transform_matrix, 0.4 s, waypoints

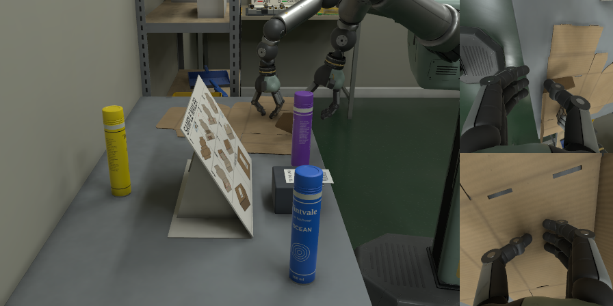R 601 -59 17, -3 0 -100, -99 12 3, 17, tips 0 -16 140, 23 19 143, 0 18 143, -23 20 143. L 412 177 119, 25 0 -97, 97 -1 25, 25, tips 0 22 145, 23 -20 146, 0 -20 146, -23 -21 147. Base. Camera 378 1672 624, 19 -89 -40, -98 -20 -1
right matrix: -0.123 -0.992 -0.030 0.601 -0.992 0.123 0.004 -0.059 0.000 0.030 -1.000 0.017; gripper: 0.017; thumb: 0.000 -0.016 0.140; index: 0.023 0.019 0.143; middle: 0.000 0.018 0.143; ring: -0.023 0.020 0.143
left matrix: 0.007 0.968 0.252 0.412 1.000 -0.006 -0.005 0.177 -0.003 0.252 -0.968 0.119; gripper: 0.025; thumb: 0.000 0.022 0.145; index: 0.023 -0.020 0.146; middle: 0.000 -0.020 0.146; ring: -0.023 -0.021 0.147
base: 0.000 0.000 0.000

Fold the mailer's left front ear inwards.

right matrix: -0.127 -0.991 -0.036 0.599 -0.992 0.127 -0.002 -0.061 0.006 0.036 -0.999 0.007; gripper: 0.041; thumb: 0.000 -0.029 0.144; index: 0.023 0.028 0.146; middle: 0.000 0.029 0.147; ring: -0.023 0.029 0.147
left matrix: 0.007 0.968 0.251 0.415 1.000 -0.006 -0.005 0.176 -0.003 0.251 -0.968 0.118
